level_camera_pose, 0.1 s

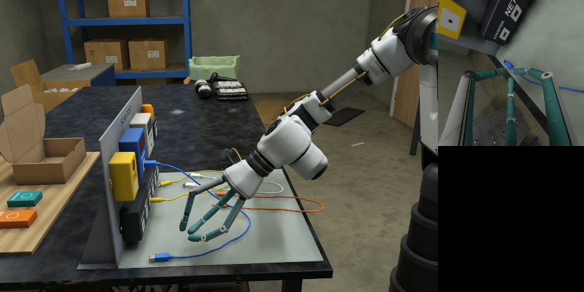R -72 475 713, -70 71 -8, 70 71 9, 17, tips 0 -18 199, 12 7 199, -12 6 199. Camera 541, -1 36 93, 100 2 0
R482619428430571492570571509017t500500500i500500500m500500500

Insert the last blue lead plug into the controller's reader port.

R480623427430571492570571509017i500501500
